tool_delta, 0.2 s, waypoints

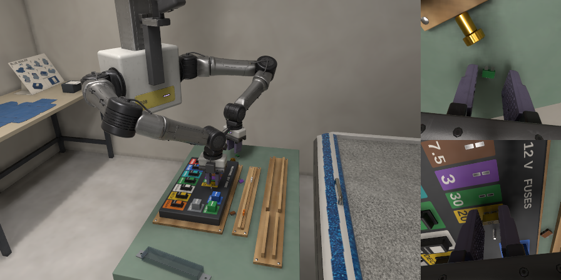R -4 649 988, 0 100 1, 97 0 -24, 21. L 93 663 1267, 0 100 0, -68 0 73, 33. Base. Camera 705, -1 44 90, 100 2 0

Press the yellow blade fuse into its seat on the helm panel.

R500500501500500500512 L500500500
